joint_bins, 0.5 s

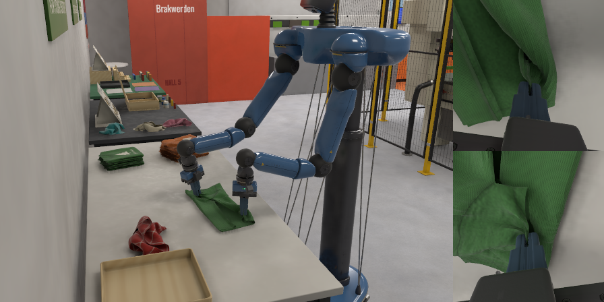R joints -12 37 52 -2 -103 -98, 582 -119 36, -23 -8 -97, 91 33 -24, 3. L joints -9 8 99 0 -106 -106, 482 150 43, 2 -1 -100, -90 43 -3, 3. Torso joints 697. Base. Camera 1165 1528 800, -38 -87 -31, -91 40 0

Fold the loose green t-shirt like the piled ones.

128 128 128 128 128 128 0 132 107 162 127 123 169 0 128 128 128 128
